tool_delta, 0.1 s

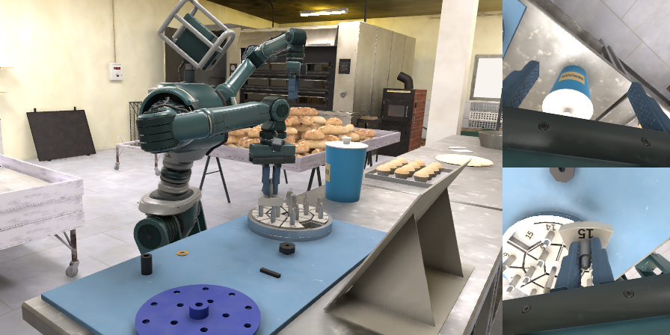R 59 284 1051, -1 100 0, -96 -1 -29, 13. L 158 61 1580, 0 100 0, 21 0 98, 110. Base. Camera 436, 1 21 98, 100 -3 0

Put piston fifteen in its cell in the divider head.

R496446495500500471487 L500500500
